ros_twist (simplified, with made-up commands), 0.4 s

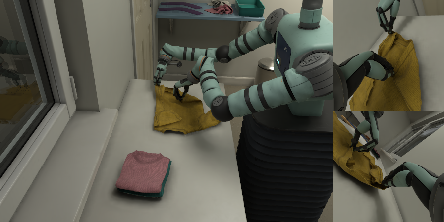R 592 -208 846, 20 54 -82, 13 81 57, 0, tips 11 40 104, 18 37 104, 2 40 106. L 473 -119 827, -2 0 -100, -100 4 2, 0, tips 14 -37 103, 19 -44 105, 4 -42 103. Base. Camera 451 1002 1542, 7 -81 -58, -100 -9 1

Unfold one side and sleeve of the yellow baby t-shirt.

right_twist: {linear: {x: 0.003, y: -0.002, z: -0.003}, angular: {x: 0.00, y: 0.00, z: 0.00}}
right_gripper: {position: 0.000}
right_thumb: {thumb_x: 0.000, thumb_y: 0.000, thumb_z: 0.000}
right_index: {index_x: 0.000, index_y: 0.000, index_z: 0.000}
right_middle: {middle_x: 0.000, middle_y: 0.000, middle_z: 0.000}
left_twist: {linear: {x: -0.014, y: -0.020, z: 0.042}, angular: {x: -0.08, y: -0.01, z: 0.02}}
left_gripper: {position: 0.000}
left_thumb: {thumb_x: -0.001, thumb_y: -0.002, thumb_z: 0.001}
left_index: {index_x: 0.000, index_y: 0.000, index_z: 0.000}
left_middle: {middle_x: 0.000, middle_y: 0.003, middle_z: 0.000}
cmd_vel: {linear: {x: 0.000, y: 0.000}, angular: {z: 0.000}}
